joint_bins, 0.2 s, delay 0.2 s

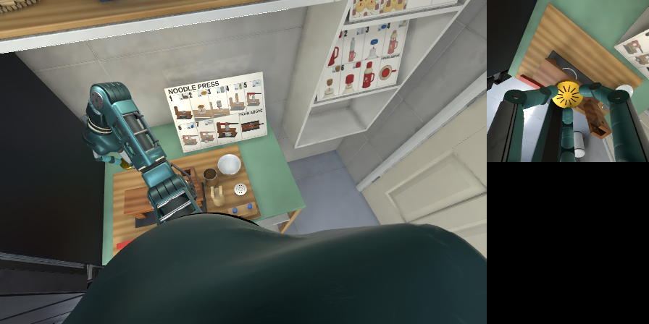R joints -8 40 86 41 -109 124, 563 139 303, 0 0 -100, -12 -99 0, 40, tips 0 -26 150, 25 14 151, -25 15 151. Torso joints 832. Base. Camera 90 -30 889, 44 -22 -87, -45 -89 0

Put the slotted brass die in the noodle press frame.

129 111 139 127 132 124 42 128 128 128 128 128 128 128 128 128 128 128 128 128
